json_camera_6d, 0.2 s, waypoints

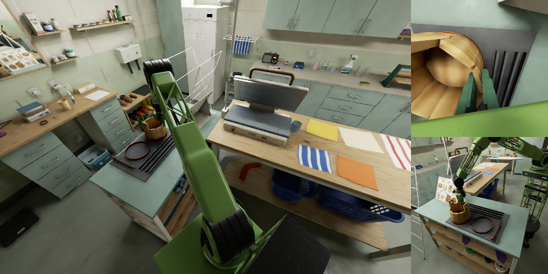R -369 -96 1301, -1 72 70, 99 10 -10, 12. Base. Camera 952, 0 -72 -70
{"arm": {"position": [-0.369, -0.096, 1.301], "rotation": [0.142, -0.687, 0.712, 0.990, 0.104, -0.097], "gripper": 0.012}, "base": [0.000, 0.000, 0.000]}

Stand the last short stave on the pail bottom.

{"arm": {"position": [-0.369, -0.096, 1.301], "rotation": [0.142, -0.687, 0.712, 0.990, 0.103, -0.098], "gripper": 0.026}, "base": [0.000, 0.000, 0.000]}
